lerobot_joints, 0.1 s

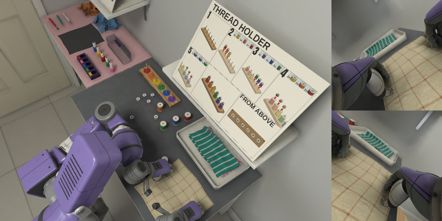R joints 143 80 -79 140 -108 84 -117, 478 -251 19, 2 0 -100, 100 -5 2, 27, tips 15 26 125, 21 68 125, 4 68 125, -13 69 122. L joints 146 14 -84 119 67 -100 99, 490 -65 19, 3 0 -100, -100 5 -3, 28, tips 15 -26 124, 21 -68 125, 4 -68 125, -13 -68 122. Torso joints 129. Base. Camera 274 -368 1081, 34 45 -83, 79 -61 0
{"right_j1.pos": 143.0, "right_j2.pos": 79.9, "right_j3.pos": -78.8, "right_j4.pos": 140.2, "right_j5.pos": -107.6, "right_j6.pos": 84.5, "right_j7.pos": -116.7, "right_grip.pos": 29, "right_thumb_x.pos": 14.9, "right_thumb_y.pos": 25.7, "right_thumb_z.pos": 124.7, "right_index_x.pos": 20.8, "right_index_y.pos": 68.4, "right_index_z.pos": 125.3, "right_middle_x.pos": 4.0, "right_middle_y.pos": 67.9, "right_middle_z.pos": 125.3, "right_ring_x.pos": -13.0, "right_ring_y.pos": 68.6, "right_ring_z.pos": 121.8, "left_j1.pos": 145.8, "left_j2.pos": 13.9, "left_j3.pos": -84.0, "left_j4.pos": 119.2, "left_j5.pos": 66.5, "left_j6.pos": -99.7, "left_j7.pos": 98.9, "left_grip.pos": 29, "left_thumb_x.pos": 14.5, "left_thumb_y.pos": -25.6, "left_thumb_z.pos": 124.5, "left_index_x.pos": 21.1, "left_index_y.pos": -68.1, "left_index_z.pos": 125.4, "left_middle_x.pos": 3.9, "left_middle_y.pos": -68.3, "left_middle_z.pos": 125.2, "left_ring_x.pos": -12.8, "left_ring_y.pos": -68.3, "left_ring_z.pos": 121.7, "t1.pos": 128.6, "forward.pos": 0.0, "left.pos": 0.0, "turn_left.pos": 0.0}

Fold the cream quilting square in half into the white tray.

{"right_j1.pos": 143.0, "right_j2.pos": 79.9, "right_j3.pos": -78.7, "right_j4.pos": 140.2, "right_j5.pos": -107.6, "right_j6.pos": 84.6, "right_j7.pos": -116.6, "right_grip.pos": 35, "right_thumb_x.pos": 15.0, "right_thumb_y.pos": 22.0, "right_thumb_z.pos": 124.7, "right_index_x.pos": 20.8, "right_index_y.pos": 71.4, "right_index_z.pos": 125.3, "right_middle_x.pos": 4.1, "right_middle_y.pos": 70.9, "right_middle_z.pos": 125.3, "right_ring_x.pos": -13.0, "right_ring_y.pos": 70.9, "right_ring_z.pos": 121.8, "left_j1.pos": 145.8, "left_j2.pos": 13.8, "left_j3.pos": -83.9, "left_j4.pos": 119.1, "left_j5.pos": 66.6, "left_j6.pos": -99.8, "left_j7.pos": 98.9, "left_grip.pos": 35, "left_thumb_x.pos": 14.6, "left_thumb_y.pos": -23.1, "left_thumb_z.pos": 124.3, "left_index_x.pos": 21.0, "left_index_y.pos": -70.7, "left_index_z.pos": 125.4, "left_middle_x.pos": 3.9, "left_middle_y.pos": -70.7, "left_middle_z.pos": 125.1, "left_ring_x.pos": -12.8, "left_ring_y.pos": -71.2, "left_ring_z.pos": 121.7, "t1.pos": 128.6, "forward.pos": 0.0, "left.pos": 0.0, "turn_left.pos": 0.0}
